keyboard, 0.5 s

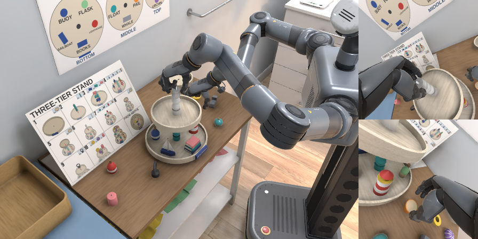R 75 899 1066, 0 100 0, -98 0 21, 49, tips 17 14 124, 26 79 125, 6 80 124, -13 40 67. L -13 700 919, 1 100 1, 96 -1 -29, 33, tips 17 -22 124, 26 -71 125, 6 -71 125, -13 -40 64. Base. Camera 970, 0 68 74, 100 0 0

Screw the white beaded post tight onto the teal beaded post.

L> a2 f1 s2 q63 x11 thumb 0 -5 0 index -1 6 0 middle 0 6 -1 ring 0 0 1
